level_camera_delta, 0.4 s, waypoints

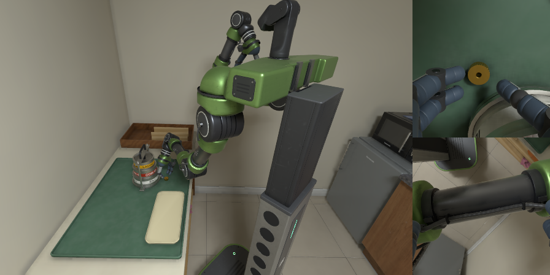R 209 183 1011, 0 100 0, -71 0 70, 126, tips 0 -75 146, 12 74 147, -12 74 147. L -234 827 1011, 0 100 0, -59 0 -81, 33, tips 0 25 145, 12 -25 146, -12 -26 146. Base. Camera 1697, 2 48 88, 100 -3 0

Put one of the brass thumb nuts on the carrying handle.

R500500500500500500500 L500526500501500500501t500501501i500501501m500501501 B500500500
